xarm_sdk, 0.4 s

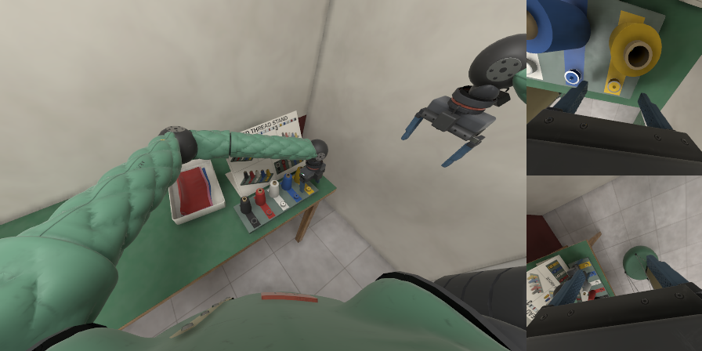R 443 -516 412, 0 0 -100, -95 -30 0, 110. L 611 -310 57, -9 -4 -100, 43 -90 0, 90. Base. Head -8 50. Camera 138 -20 745, 63 -9 -77, -14 -99 0
right.set_servo_cartesian([442.7, -515.7, 412.4, -179.8, 0.2, -72.6])
right.set_gripper_position(850)
left.set_servo_cartesian([610.7, -309.7, 57.3, 179.9, 5.7, 25.2])
left.set_gripper_position(695)
base.move(0.0, 0.0, 0.0)
head.move(-8.1, 50.0)

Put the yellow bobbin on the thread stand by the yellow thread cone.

right.set_servo_cartesian([442.6, -515.5, 412.2, -179.8, 0.2, -72.6])
left.set_servo_cartesian([610.6, -307.6, 145.7, 180.2, 4.8, 25.2])
left.set_gripper_position(850)
